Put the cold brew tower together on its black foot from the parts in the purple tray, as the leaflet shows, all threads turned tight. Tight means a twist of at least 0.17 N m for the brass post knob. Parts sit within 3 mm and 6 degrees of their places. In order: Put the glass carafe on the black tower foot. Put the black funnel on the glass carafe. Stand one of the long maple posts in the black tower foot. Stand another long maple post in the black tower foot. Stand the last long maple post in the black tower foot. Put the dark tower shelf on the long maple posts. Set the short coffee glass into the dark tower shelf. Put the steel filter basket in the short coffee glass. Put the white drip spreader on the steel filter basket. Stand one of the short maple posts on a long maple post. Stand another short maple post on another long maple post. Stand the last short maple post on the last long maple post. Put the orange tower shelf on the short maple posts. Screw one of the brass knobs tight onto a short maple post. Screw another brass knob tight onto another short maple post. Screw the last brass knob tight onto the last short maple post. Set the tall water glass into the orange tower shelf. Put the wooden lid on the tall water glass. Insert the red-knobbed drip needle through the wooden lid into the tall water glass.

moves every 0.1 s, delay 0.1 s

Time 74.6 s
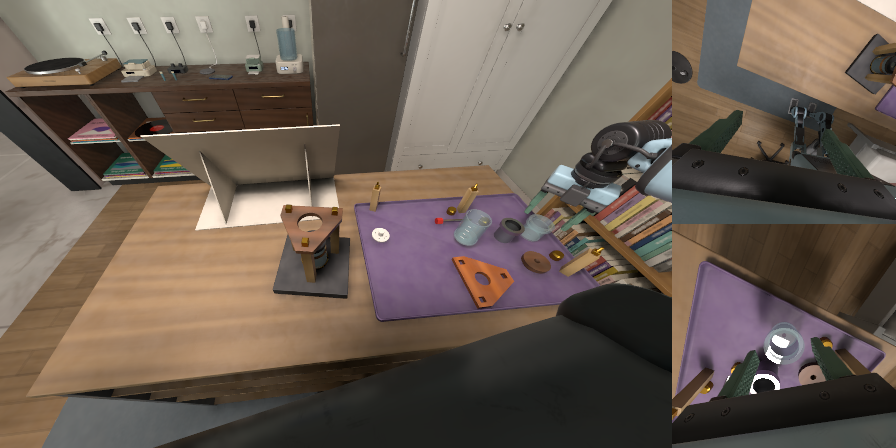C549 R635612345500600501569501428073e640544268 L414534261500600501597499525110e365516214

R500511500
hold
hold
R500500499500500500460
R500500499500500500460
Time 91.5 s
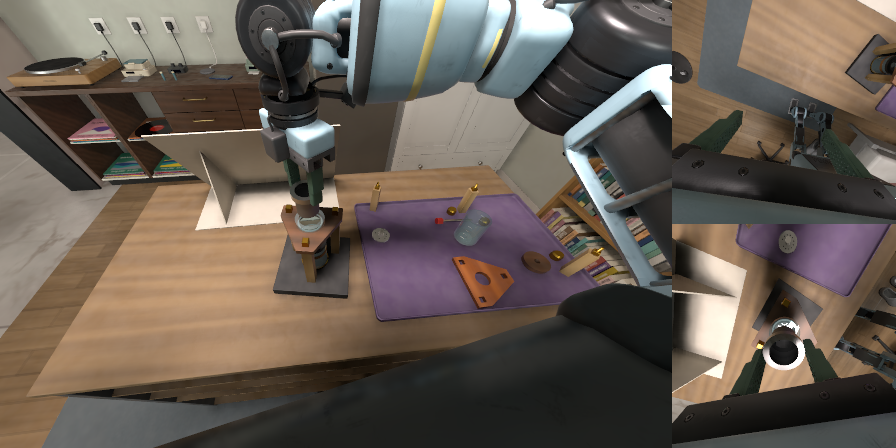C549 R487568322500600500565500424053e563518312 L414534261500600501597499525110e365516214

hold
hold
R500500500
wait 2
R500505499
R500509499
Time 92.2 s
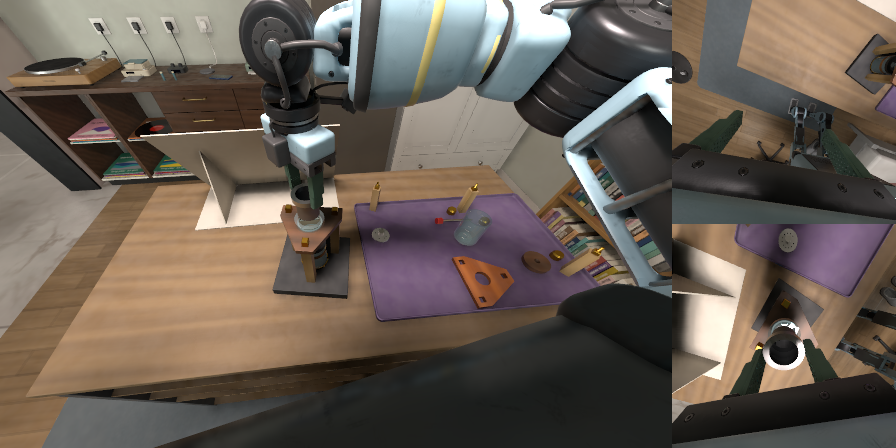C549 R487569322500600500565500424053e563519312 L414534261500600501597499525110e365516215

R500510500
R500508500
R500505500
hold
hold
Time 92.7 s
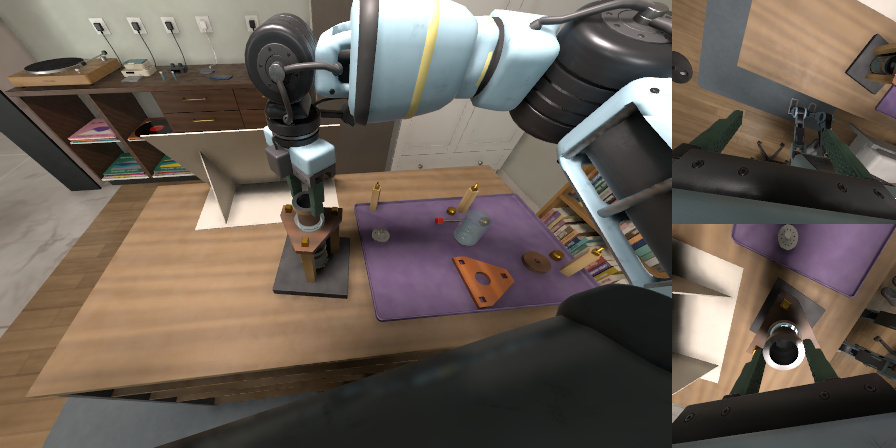C549 R487573322500600500565500424053e563521313 L414534261500600501597499525110e365516215

R500506500
R500514500
R500518500
R500517500
R500514499
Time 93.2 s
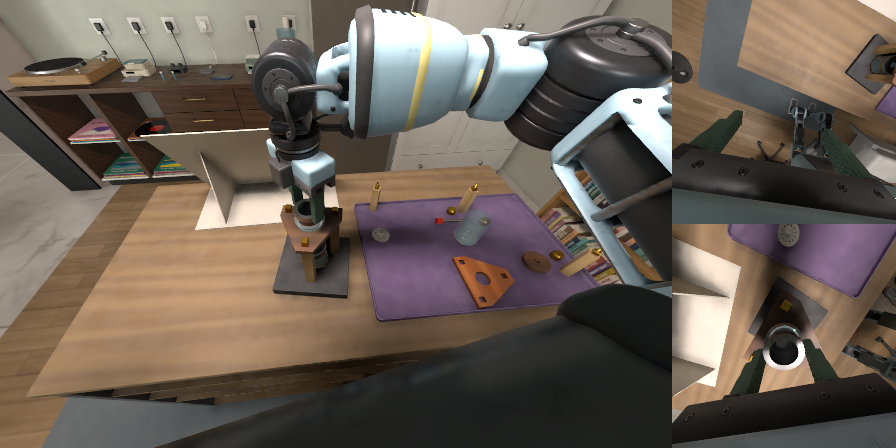C549 R487580322500600500565500424053e563524313 L414534261500600501597499525110e365516214

R501510500
R501505500
R500502500
hold
hold
R500502500500500500511
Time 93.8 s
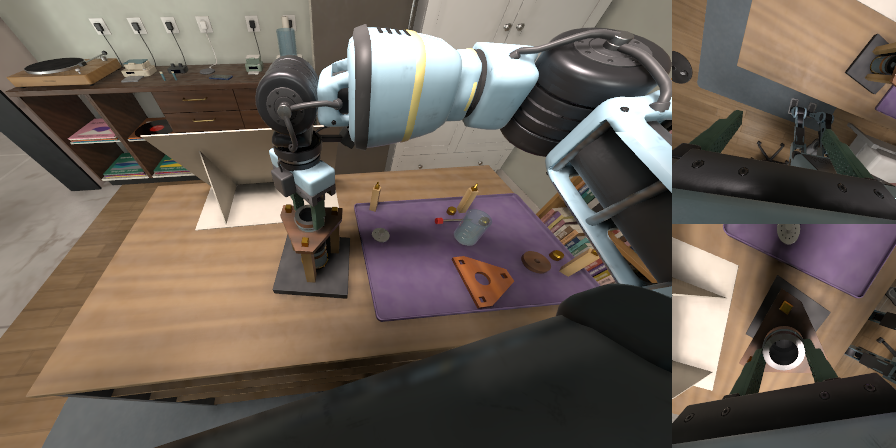C549 R487582322500600500565500424053e563525314 L414534261500600501597499525110e365516215

hold
hold
hold
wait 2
R501490500
R504481502
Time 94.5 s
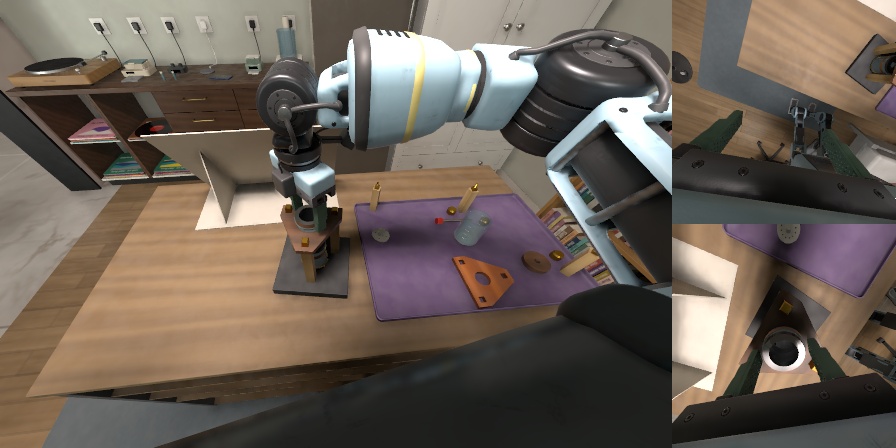C549 R487581322500600500565500424064e563525314 L414534261500600501597499525110e365516214

R518482509500497500500
R534491516500494500500
R545500520500493500500e541502497
R547508521499492500489e543505495
R545517521499491500500
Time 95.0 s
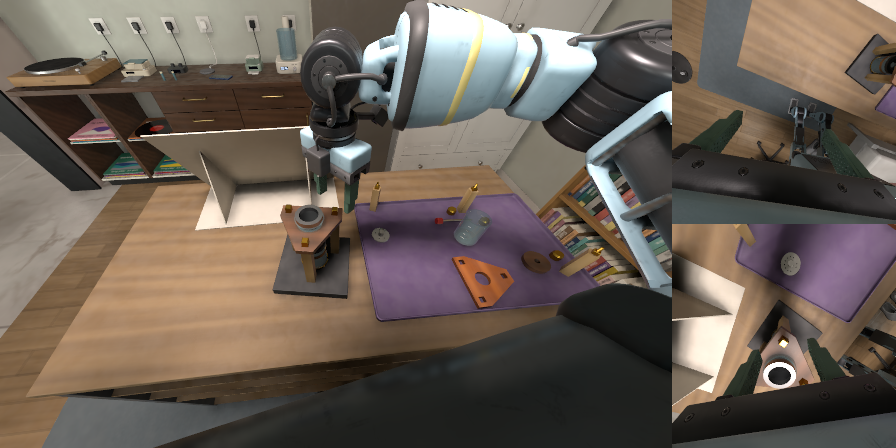C549 R505577330500600500573500431060e580524312 L414533261500600501597499525110e364516214

R542526519500490500481
R538532518500491500500
R535536517500492500488
R532538515500492500500
R528539513501492500500
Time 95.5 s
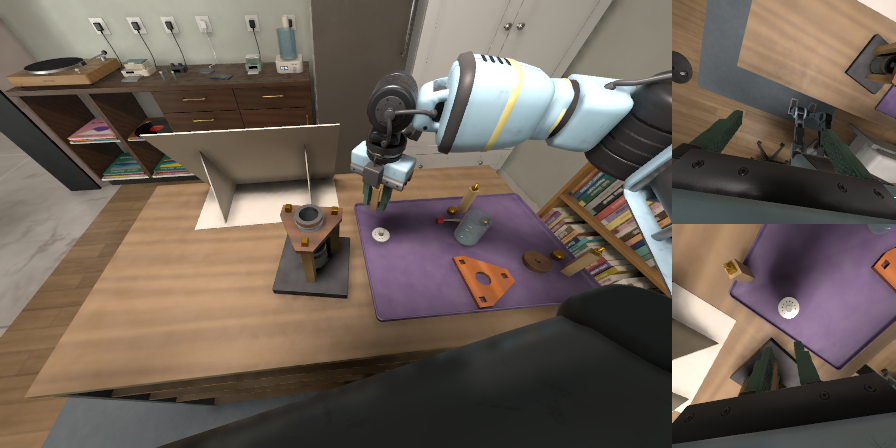C549 R527597340499600500584500446028e596535309 L414533261500600501597499525110e365516214

R519537509501495500500e512515496
R510534505500498500500e503511499
R504529502
R500523500
R500513500
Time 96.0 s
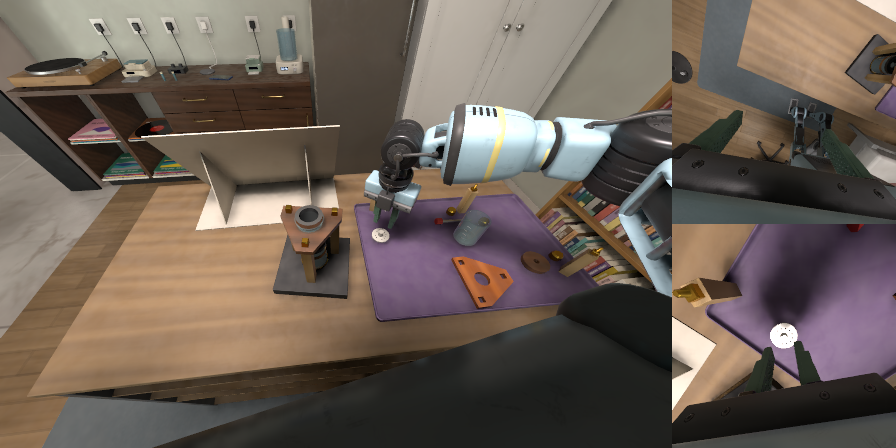C549 R531613343499600500586500448028e598543308 L414534261500600501597499525110e364516214

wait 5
R500500500
hold
hold
R500509500
R500518500
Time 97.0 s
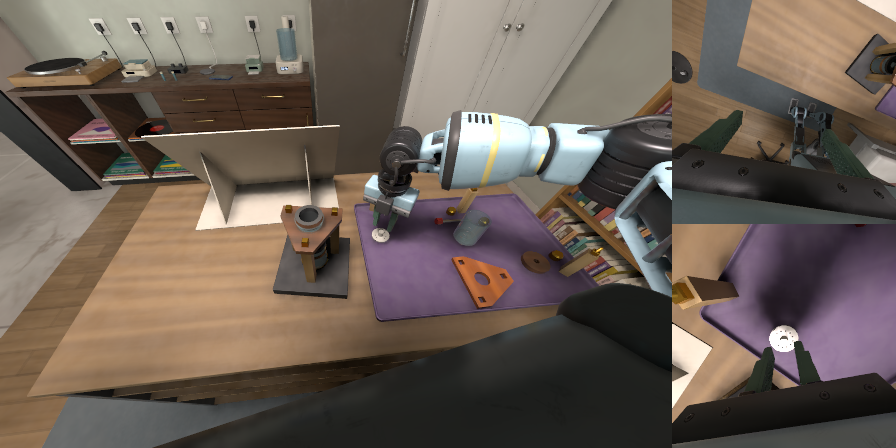C549 R531614343499600500586501448028e598544309 L414534261500600501597499525110e364516215

R500521500
R500518500
R500510500
hold
hold
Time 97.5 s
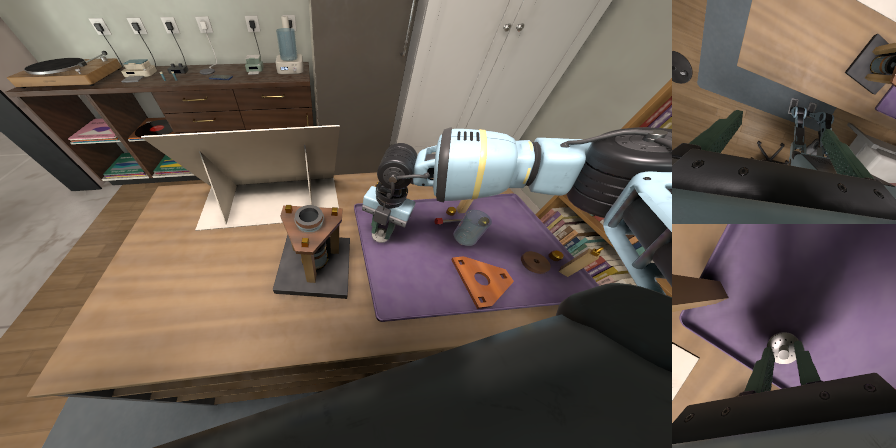C549 R531622343499600500586501448028e597547309 L414534261500600501597499525110e364516215

R500500500500500500472
hold
hold
hold
hold
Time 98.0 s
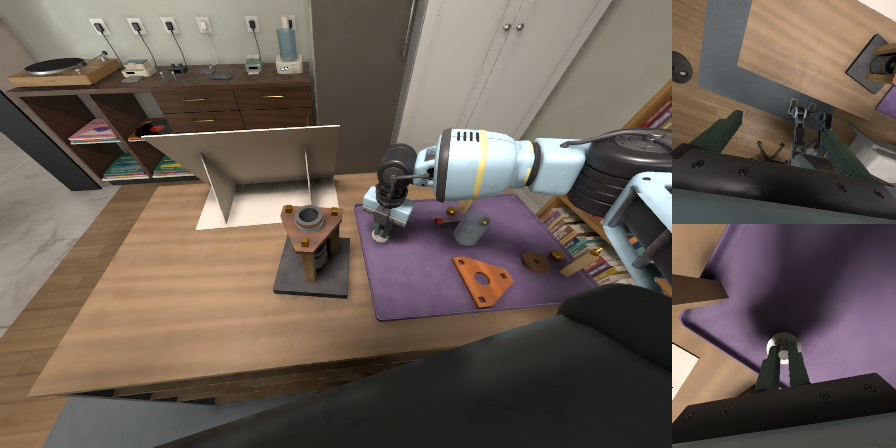C549 R531622343499600500586501448012e597547309 L414534261500600501597499525110e364516215

hold
R500489500
R500476500
R499464500
R497458499
R493456497e499479500
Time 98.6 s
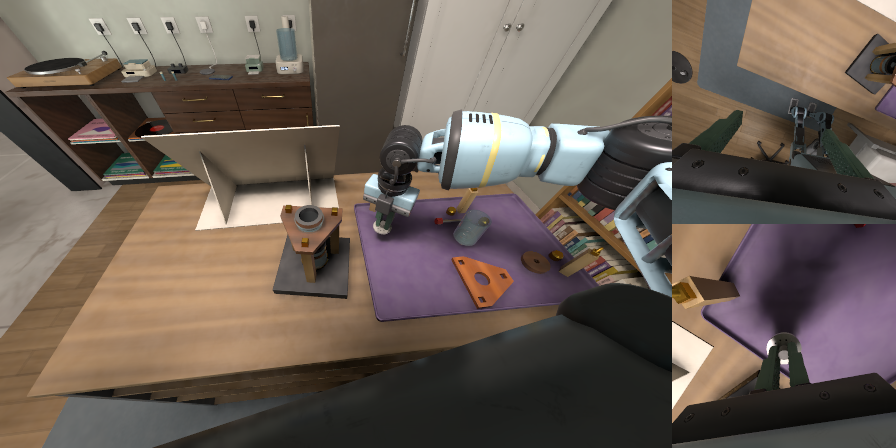C549 R530606342499600500586501448012e599541308 L414534261500600501597499525110e364516214

R488457494e495478501
R480457491500501500500e488477503
R473457488500502500500
R469459486
R467460485500502500500
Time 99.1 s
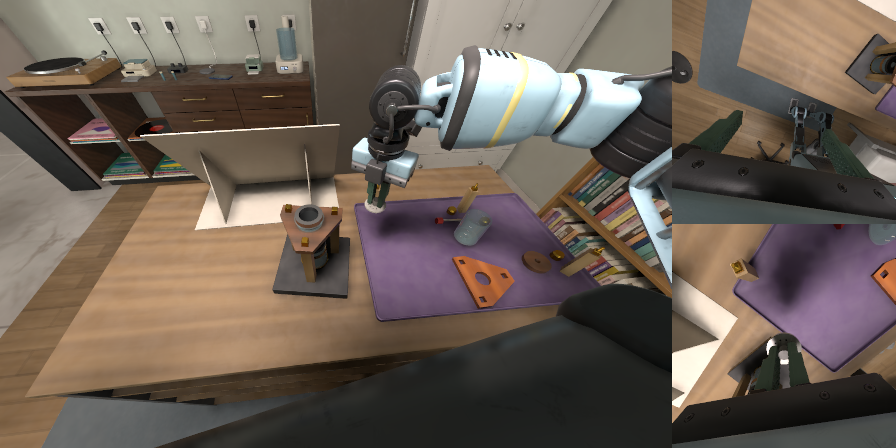C549 R519584337499600500585501447012e591529310 L414533261500600501597499525110e365516215

R464464483
R460469481499501500500
R457477480499502500500
R455485479500502500500e461486502
R458494481
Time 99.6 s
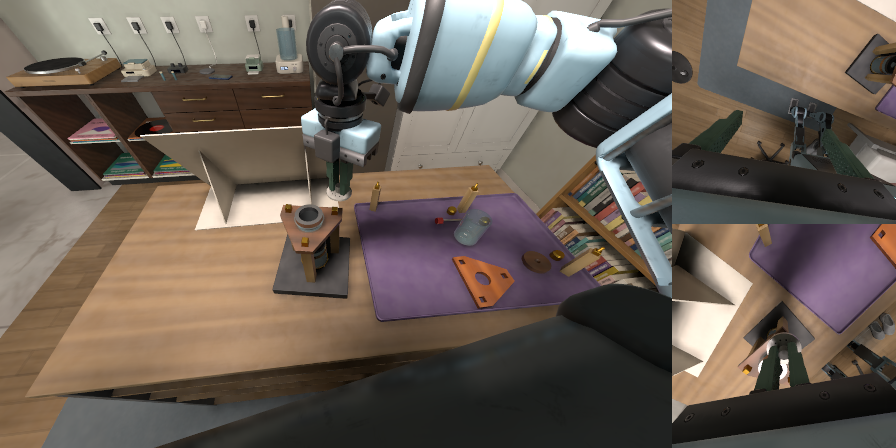C549 R497569326500600500583500444012e573520312 L414533261500600501597500525110e365516215

R465501484500501500500
R479511491
R493515497
R500511500
R501504500
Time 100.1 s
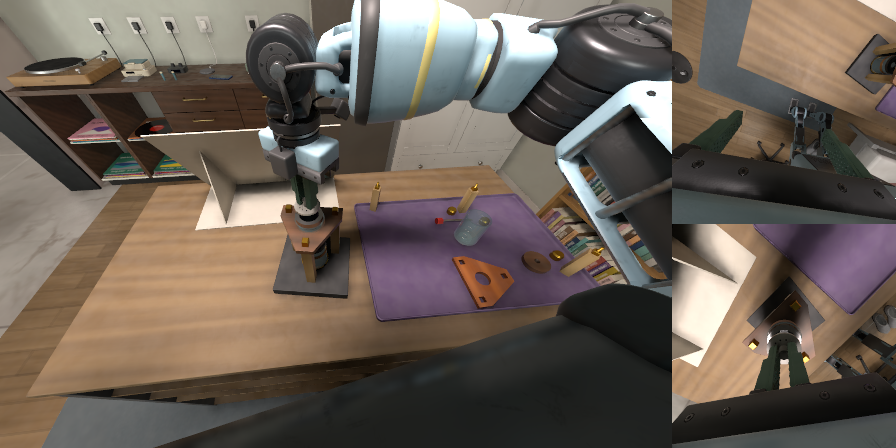C549 R487574322500600499582500443012e563522313 L414534261500600501597499525110e365516214

hold
hold
hold
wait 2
R500503500
R500507500
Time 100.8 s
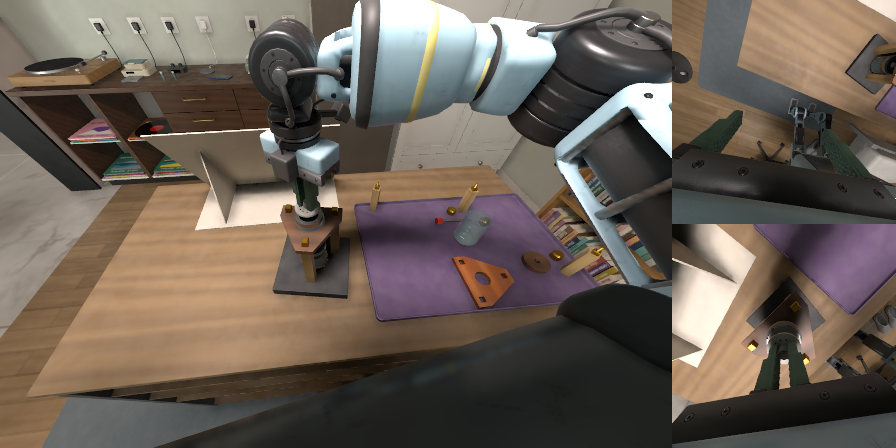C549 R487574322500600500582500443012e564522313 L414534261500600501597499525110e365516215

R500509500
R500508500
R500507500
R500506500
hold
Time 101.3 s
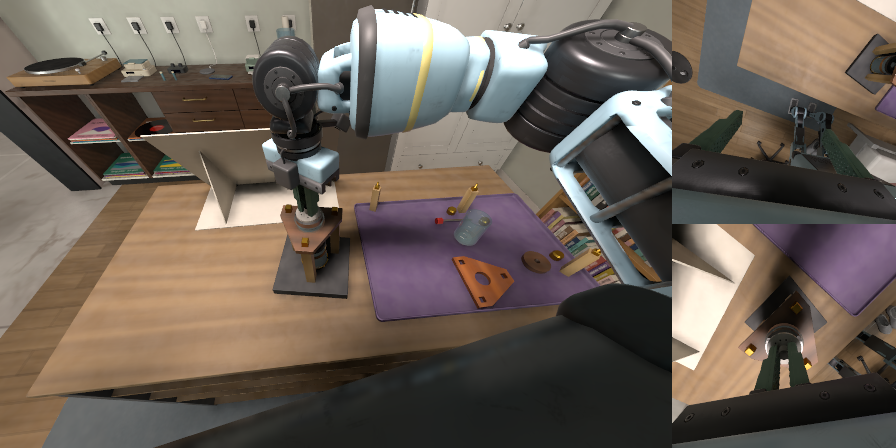C549 R487578322500600499582500443012e564524314 L414534261500600501597499525110e365516215

hold
R500502500500500500512
hold
hold
hold
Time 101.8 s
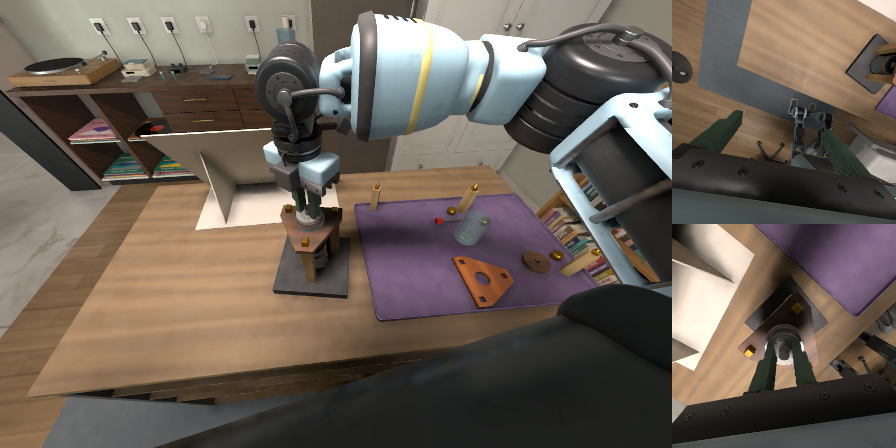C549 R487579322500600500582500443024e564525314 L414534261500600501597499525110e365516215

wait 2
R500490500
R502481503
R511480513500499500500
R522486524500497500500
R529493532500496500500e521499499
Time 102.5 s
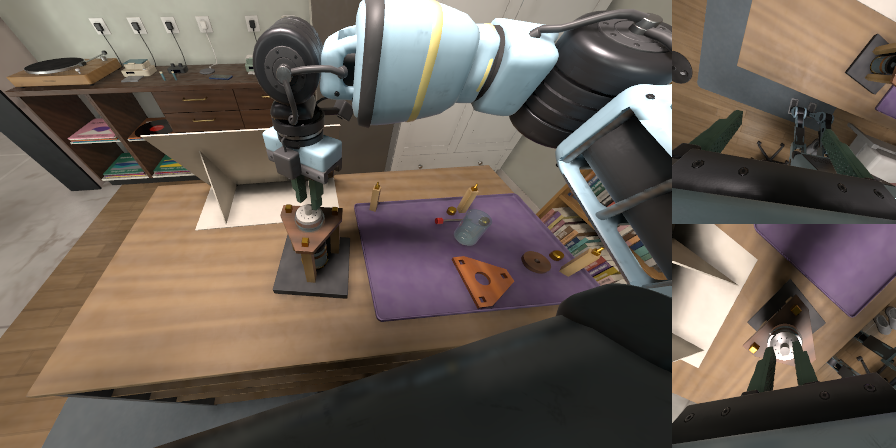C549 R490572326500600500583500444024e568522313 L414534261500600501597499525110e365516215

R533500537500497500500e522502499
R534507538500497500500e520506500
R533513537500496500503
R532518536500496500500
R531524534500496500500
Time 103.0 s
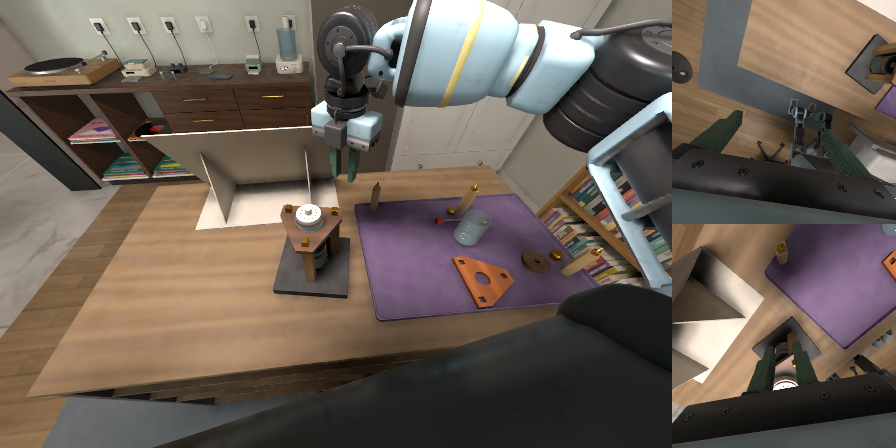C549 R508575346499600499587501450027e578527313 L414534261500600501597499525110e365516215

R529525533501496500500
R529527533501495499505
R527528531501495499500
R525528529500496500500
R521523523500497500500
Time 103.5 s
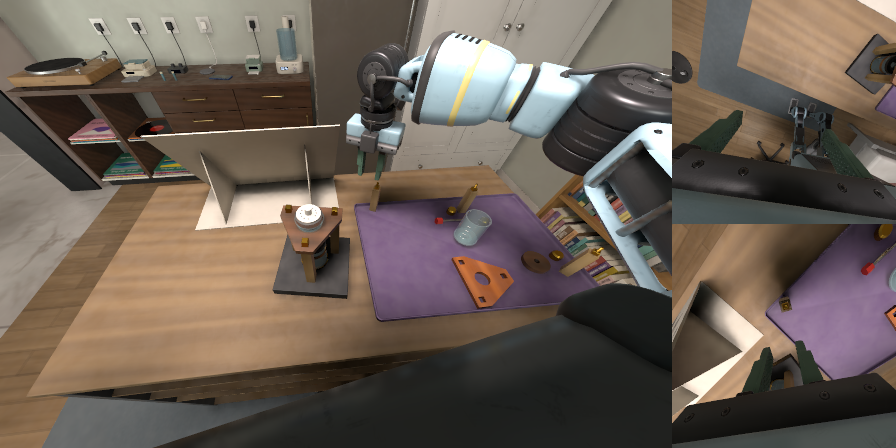C549 R523589363500600500591500458032e582535313 L414534261500600501597499525110e365516215

R515517517501498500500
R508509509501499500500
hold
hold
hold
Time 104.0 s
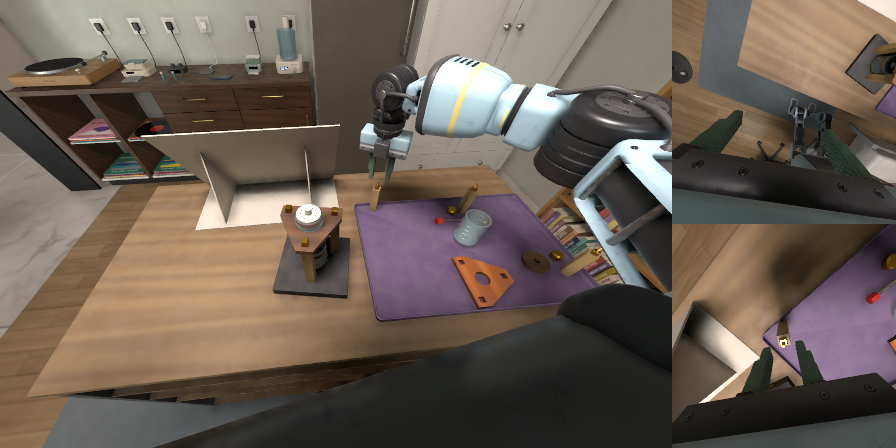C549 R529596369499600500592501460032e582538314 L414534261500600501597499525110e365516215

R500500500
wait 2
R499508500
R499516500
R500521500
R500521501
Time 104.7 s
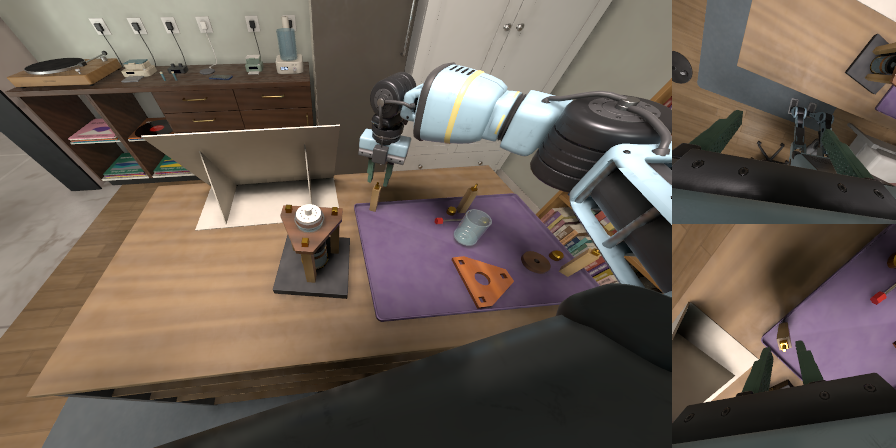C549 R529601369499600500592501460032e582541314 L414534261500600501597499525110e365516215

R500521500
R500521500
R501519500
R501516500
R500509500
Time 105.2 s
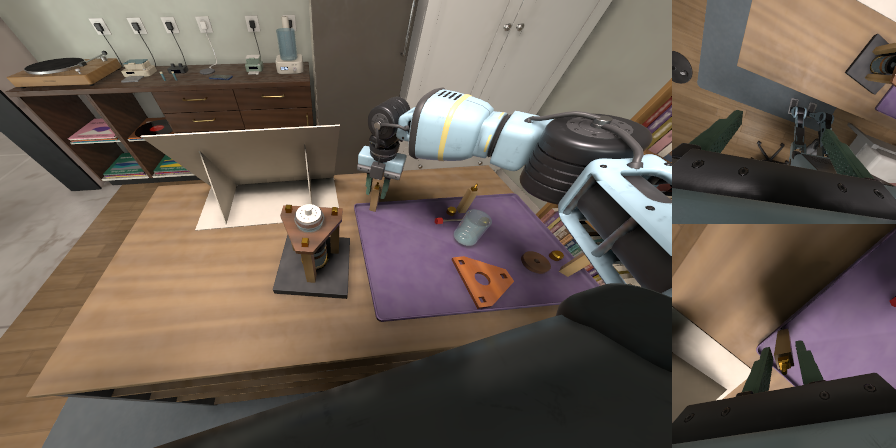C549 R529612370499600500592501460032e581546314 L414534261500600501597499525110e365516214

hold
hold
R501500500500500500468
hold
R500500500
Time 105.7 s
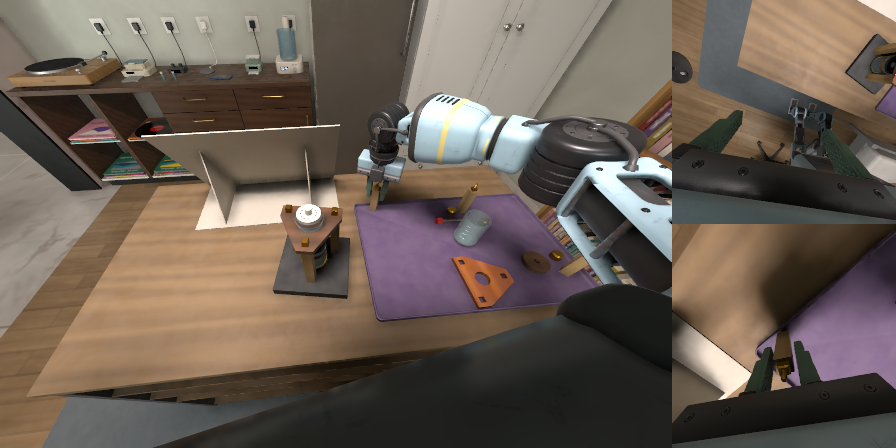C549 R529613370499600500592501460020e581546314 L414534261500600501597499525110e365516215

hold
hold
hold
R500489500e501492500
R500477500e503485499
R498466497
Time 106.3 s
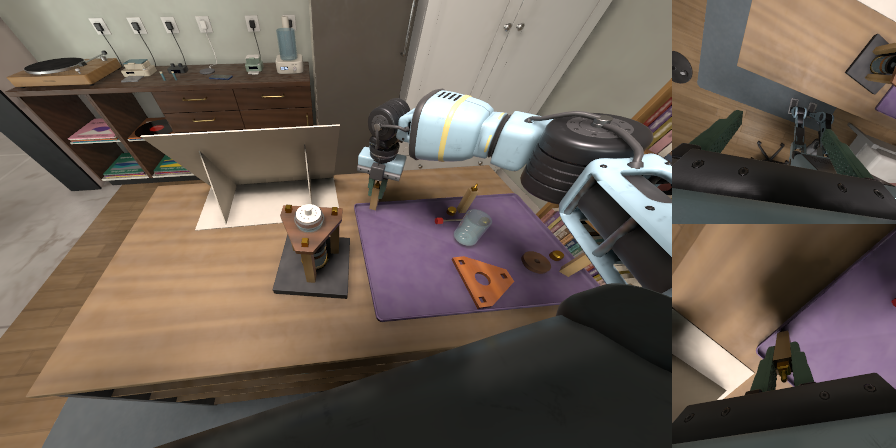C549 R529608369499600500592501460019e582543314 L414534261500600501597499525110e365516214

R495460492500499500500
R488458483500497500500
R483460474499495500500
R480463468499494500500
R478465466499494500500
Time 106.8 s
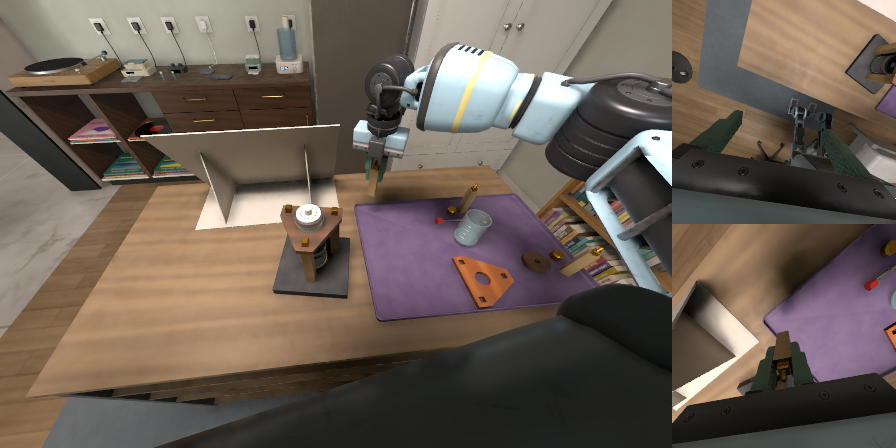C549 R522586359499600500594501466019e584533313 L414534261500600501597499525110e365516215

R476466467499493500500
R473467468500493500500e489480499
R470470469500493500500e485480499
R465472470499493500500
R460476474499494500500
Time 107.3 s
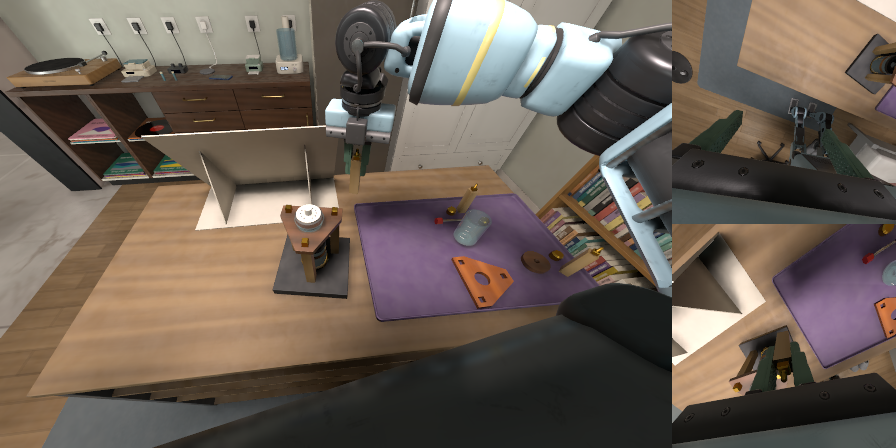C549 R507569341499600500598501479019e578523312 L414534261500600501597499525110e364516215

R455481477500494500500
R452485481500494500500
R451490485500494500500
R455495487500494500500e458494495
R462501489501495500500
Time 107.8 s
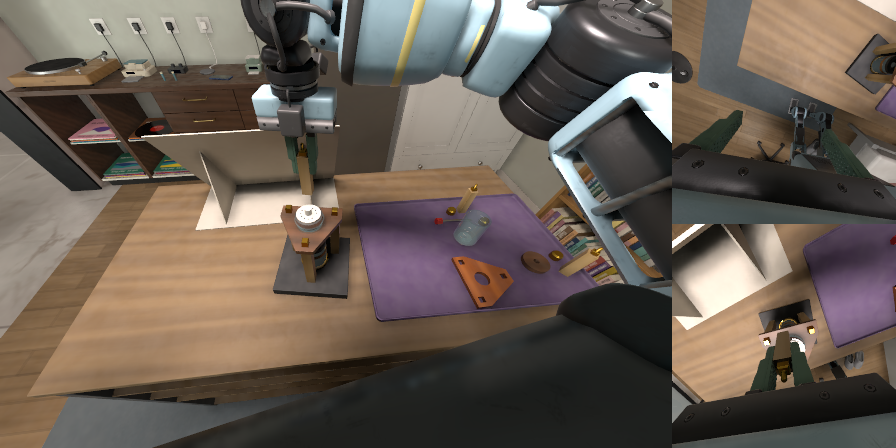C549 R481562331500600499600500490019e555518311 L414534261500600501597500525110e365516214

R478509494
R492515498500499501500
R499511500
hold
R500500500
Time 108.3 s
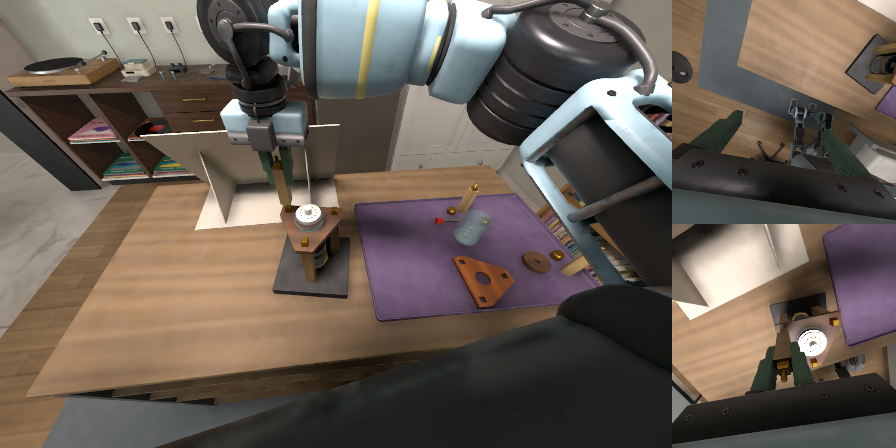C549 R475566329499600500600501493019e550520311 L414533261500600501597499525110e365516214

hold
hold
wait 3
R500504500
R501507500
R501508501
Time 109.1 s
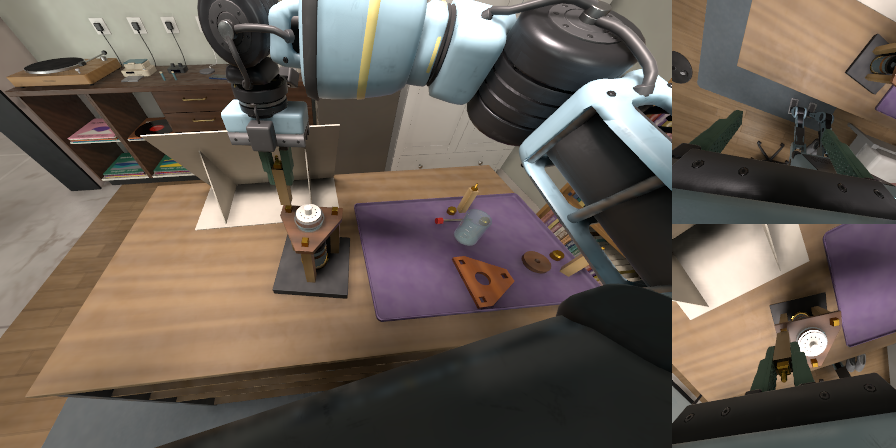C549 R476567330500600500600500493019e550521312 L414533261500600501597499525110e365516215

R500506501
R500506500
R500505499
R500503500
R500501500
